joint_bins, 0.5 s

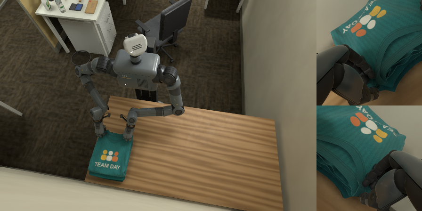R joints -15 57 -32 127 14 -52 49, 408 -240 84, -8 6 -99, 99 10 -8, 13, tips 17 29 124, 24 57 125, 6 62 125, -14 61 121. L joints 20 25 -72 110 -4 -77 75, 404 -49 82, -8 -6 -99, -99 13 7, 18, tips 17 -28 124, 25 -63 124, 6 -62 125, -14 -58 121. Torso joints 730. Base. Camera 763 263 1557, -41 -7 -91, -16 99 0

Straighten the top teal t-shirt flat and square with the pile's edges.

132 127 128 125 130 128 127 0 128 134 128 128 123 128 128 122 128 129 122 128 129 128 130 126 129 131 127 3 128 122 128 127 133 128 128 134 128 129 134 127 128 128 128 128
